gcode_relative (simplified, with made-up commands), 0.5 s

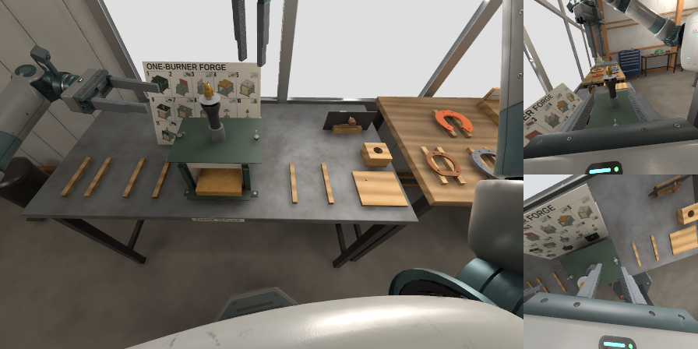R 642 -88 1122, -1 1 -100, -67 -74 0, 42. L 656 187 1039, -20 -97 -14, -98 21 0, 79. Base. Camera 129 -12 1347, 59 -12 -80, -19 -98 0

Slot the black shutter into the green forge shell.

T1 G91 G1 X15.5 Y-95.4 Z1.3 A0.3 B0.7 C36.2 S42.4
T2 G91 G1 X0.4 Y0.1 Z0.0
